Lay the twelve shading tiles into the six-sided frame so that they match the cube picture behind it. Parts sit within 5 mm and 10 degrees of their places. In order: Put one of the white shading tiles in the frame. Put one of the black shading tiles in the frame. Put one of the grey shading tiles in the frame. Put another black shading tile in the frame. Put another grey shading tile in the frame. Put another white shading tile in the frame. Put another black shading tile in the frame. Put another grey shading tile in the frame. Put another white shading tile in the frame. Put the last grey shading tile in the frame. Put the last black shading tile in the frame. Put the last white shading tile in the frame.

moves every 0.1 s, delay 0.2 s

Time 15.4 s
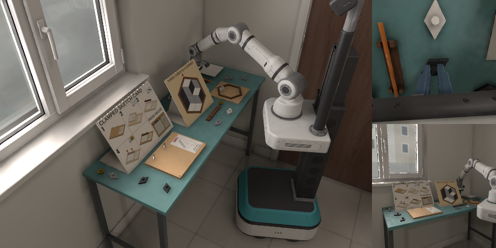C539 R512801732500600500453500412011e566692677

R552491467499480500500
R555496464499477500500
R556500464500477499500
R554501466500479499500
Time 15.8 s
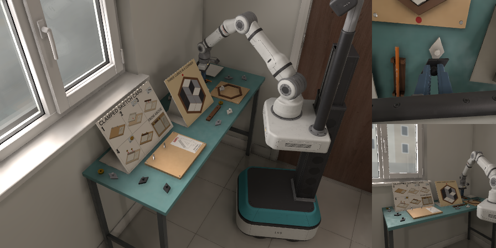C539 R527793723499600500470500405011e576674671

R546503470499483499500
R536506476499487500500
R523509485500492500500
R513509492500496500500
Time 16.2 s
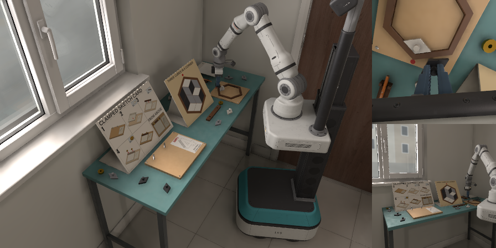C539 R548793709500600500499500400011e585662666

R505506497
R502502499
hold
hold
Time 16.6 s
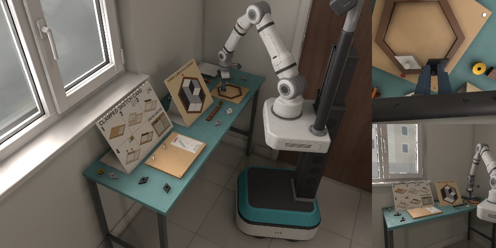C539 R555797705500600500507500400011e587661665

R499506500
R499511500
R499515500
R499514500
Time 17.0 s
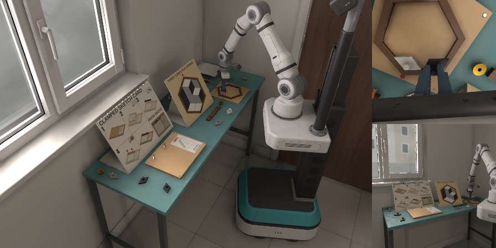C539 R555798705500600500507500400011e587661666

R500512499
R499509500
R499505500
R499503500
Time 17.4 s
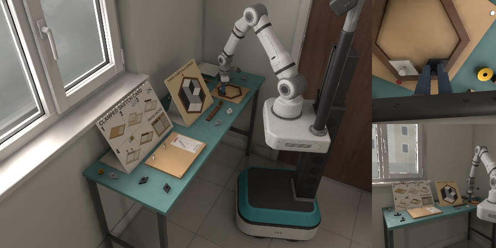C539 R555804705500600500507500400011e585665668

hold
hold
R500500500500500500510
hold
hold
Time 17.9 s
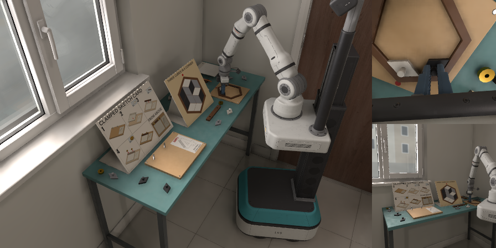C539 R554805705500600500507500400011e584666669

hold
R500496500
R500490500
R501481504500501500500
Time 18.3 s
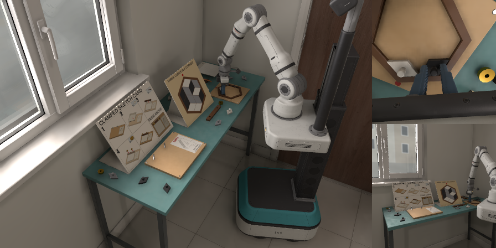C539 R554805705500600500507500400021e584666669

R503474511500503500500
R507474526500507500509
R512482543500512500500
R515491556500517500500
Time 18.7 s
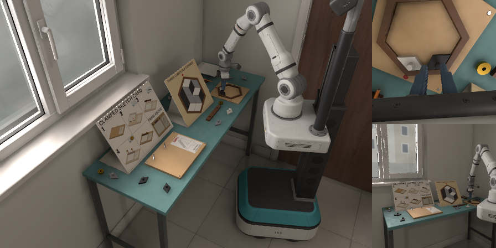C539 R555796708500600500504500400021e587662667

R517497562500522500500
R517499562500523499500
R517501561500523499500
R515502556500519500500
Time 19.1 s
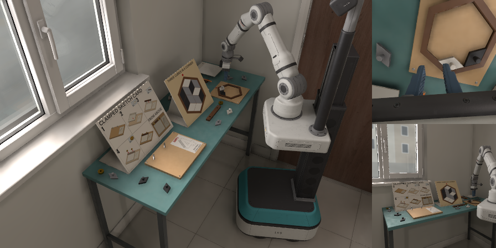C539 R561793730500600500478500402030e593665675

R513503547501515500500
R510504534501510500500
R506505522501505500500
R503504511
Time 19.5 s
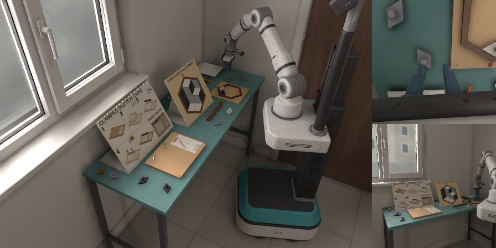C539 R567794752500600500455500411030e596675686

R501502504
R500500501500501500500
hold
R500500500500500500500
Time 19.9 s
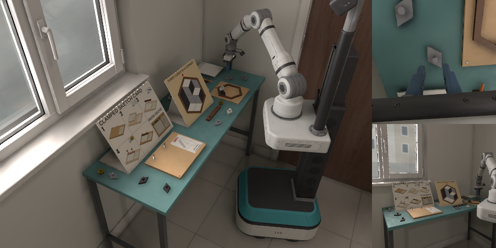C539 R568795756500600500452500412030e597679690

R500503499
R500508499
R500517499
R501525498
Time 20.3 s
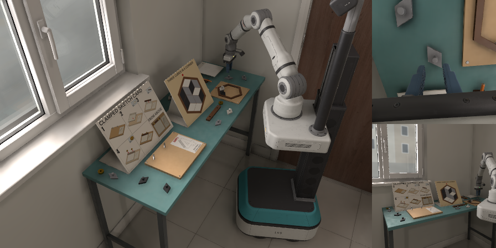C539 R568796756500600500452500412030e597679690

R501526498500500500470
R501519499
R501511499
hold
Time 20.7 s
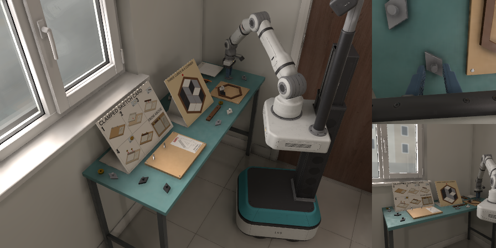C539 R569805755500600500452500412025e596683692

hold
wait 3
R500495500
R500488499
R499477496
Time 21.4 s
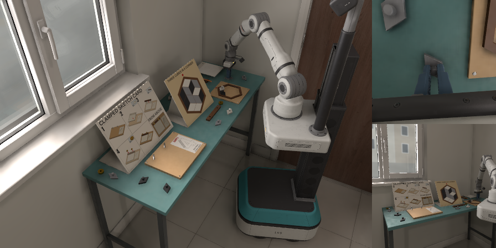C539 R569807755500600500452500412011e596685693

R497470490
R494471477
R491479462500499500500
R488488449500498500500
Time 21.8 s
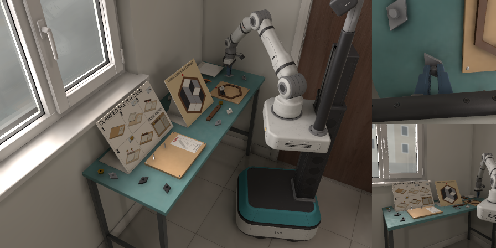C539 R568799753500600500452500412011e597679690

R487494443
R487499442499499500500
R487502444499498500500
R489505453
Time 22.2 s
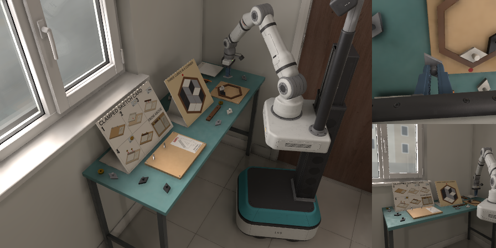C539 R564793735500600501453501411011e595667678

R491506463
R495508477
R497507487
R499505495
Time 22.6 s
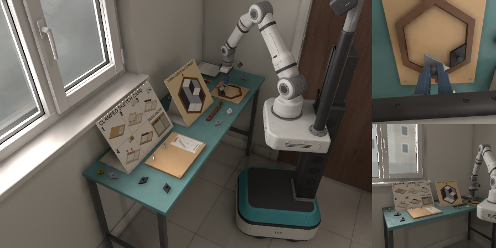C539 R559795714500600500455500411011e590661669

hold
hold
hold
R500506500
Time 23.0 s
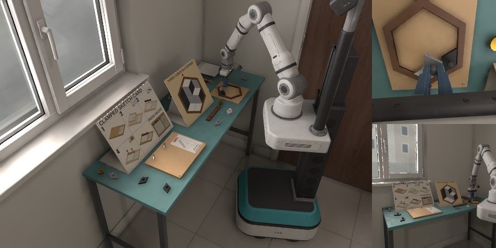C539 R558797712500600500455500411011e590662669

R500512500
R500515500
R500514500
R500512500
R500509500
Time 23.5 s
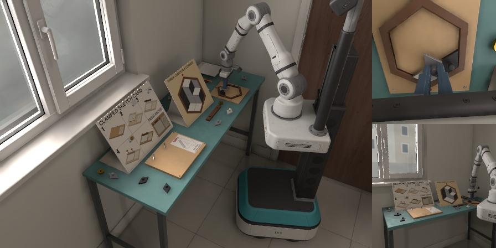C539 R558801712500600500455500411011e588665672

R499506500
R498502500
R498501500
hold
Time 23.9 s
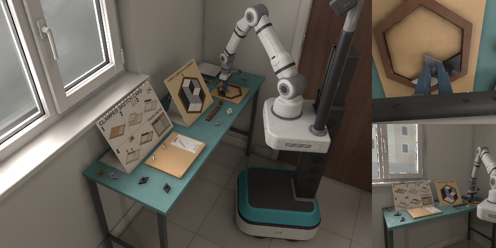C539 R558805712500600500455500411011e587667673

hold
R500500500500500500510
hold
hold
hold
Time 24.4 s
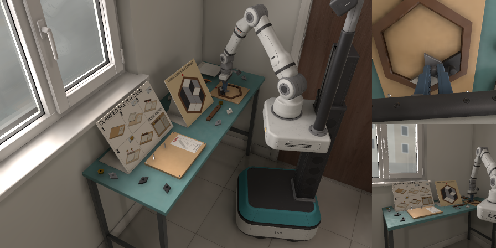C539 R558805712500600500455500411011e587667673

R500499500
R500493500
R500484500
R498471495
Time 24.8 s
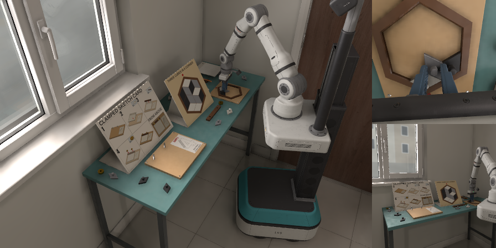C539 R558805712500600500455500411021e587667673

R495463487500500500509
R488465471
R482475455
R477487443
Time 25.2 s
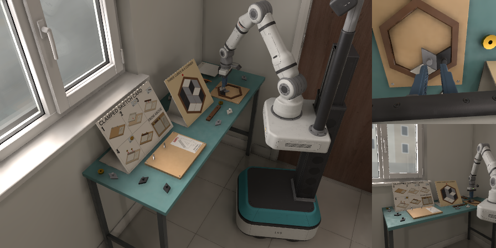C539 R556793708500600500455500411021e590660667

R475495439
R474499438
R474500437
R474501436500501500500
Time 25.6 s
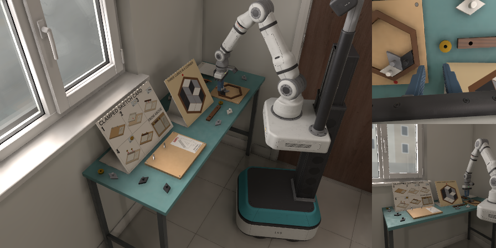C539 R547788685500600500455500411030e588653652

R474500437
R474500437
R474500437499500500500
R474501436
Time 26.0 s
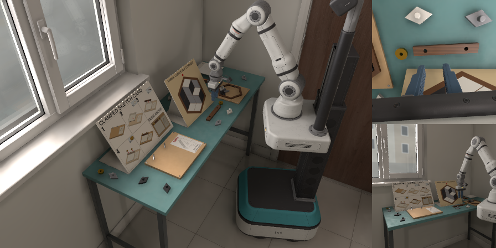C539 R535787656500600501454501411030e581651635

R474501437
R474501437499501500500
R473500437
R473500436
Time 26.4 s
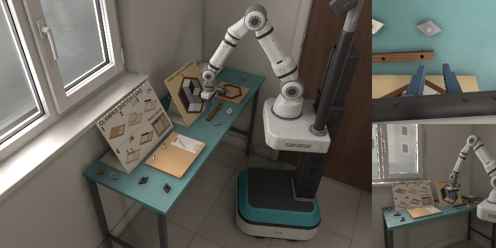C539 R525788630500600501454501411030e575652622

R474500436
R474501437
R473501437
R473501437
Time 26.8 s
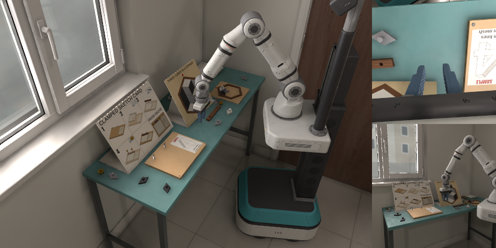C539 R516787608500600501453501411030e571654612

R473501436
R473500436499501500500
R473501436
R473501437
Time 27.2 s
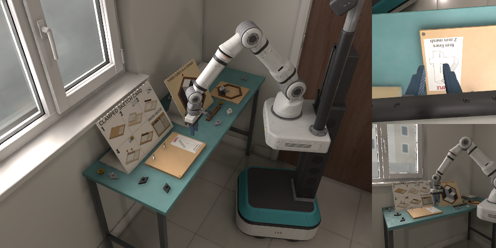C539 R504788579500600500453500412030e565661595

R474501437
R474500437
R474500437500501501500
R473500437
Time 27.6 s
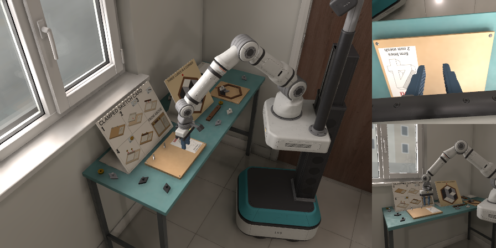C539 R494788556501600500453500412030e561669585

R474501437
R474503438
R475505440
R478510449
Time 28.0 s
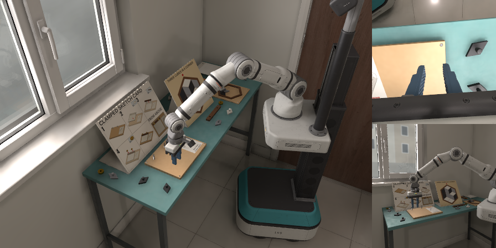C539 R484788530500600501452501412030e555683572

R483515460
R490516476
R495514489
R498508497
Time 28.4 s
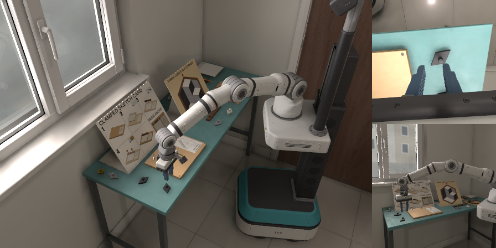C539 R476792511500600501452501412030e550705561

hold
hold
hold
R498505501
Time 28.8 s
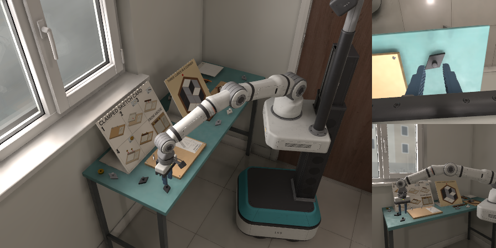C539 R475795509500600500452500412030e550712559

R496512502
R496522503
R496526502500500500470
R498523501
R499515500
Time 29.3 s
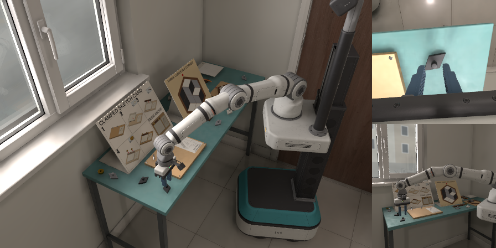C539 R474800510500600500452500412030e549715559

R500506500
hold
R500501500
hold
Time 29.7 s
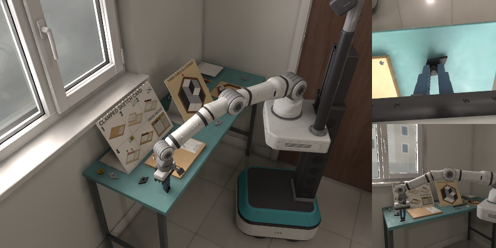C539 R473806510500600500452500412011e548721559

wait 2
R500494500
R500485501
R502470504
R504460510
R510461524500499500500
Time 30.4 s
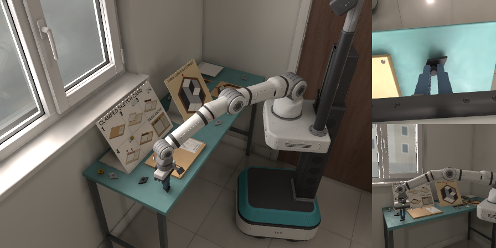C539 R473804510500600500452500412010e548719559

R517469539500498500500
R523482552500498499500
R526491559500497499500
R527498562501497499500
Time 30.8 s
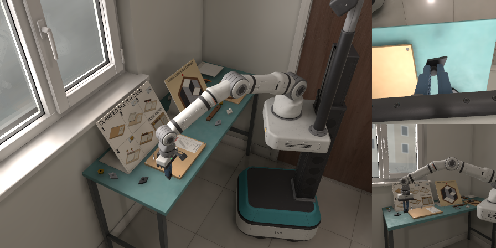C539 R477790519499600500453499412010e551698564

R527499562501497500500
R527500562501497500500
R527500562500497499500
R527500562500497499500
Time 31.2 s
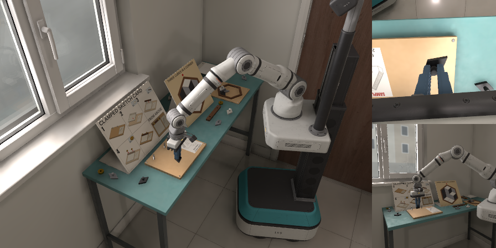C539 R489788547499600500457499410010e558674581

R527499562500496499500
R527499562501496500500
R527499562501496500500
R527500562501496500500
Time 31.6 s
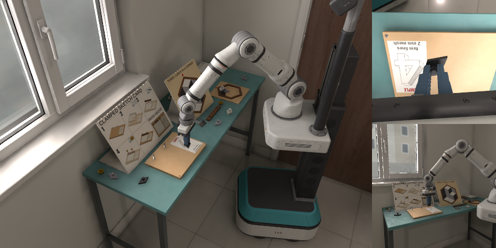C539 R498788569500600499461499408010e562665591

R526500562500496500500
R526500562500496500500
R527499562501496499500
R527499561501496499500
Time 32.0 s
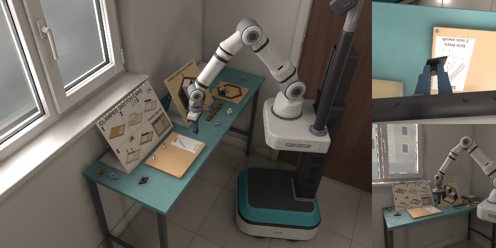C539 R509788594499600499466499406010e568657604

R526500561501496500500
R526500562501496500500
R526500562501496500500
R526500562500496500500
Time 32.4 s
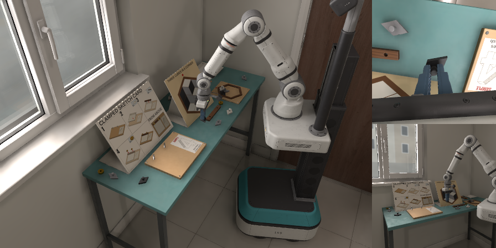C539 R520788620500600499472499404010e573653617

R526500562500496500500
R526499562501496499500
R526500562501497499500
R526500562501497500500
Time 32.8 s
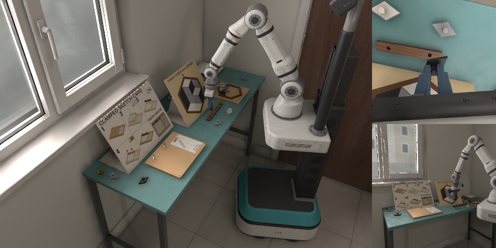C539 R531788645499600499478499403010e578651630

R526500563501497500500
R526500563501496500500
R526500563500496499500
R525500563500497499500
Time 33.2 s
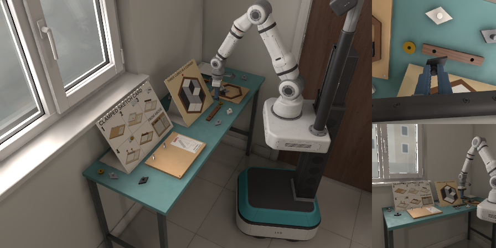C539 R542788670499600500482499402010e584651643

R525500563501498500500
R525503562501498500500
R524506560501497500500
R520513551
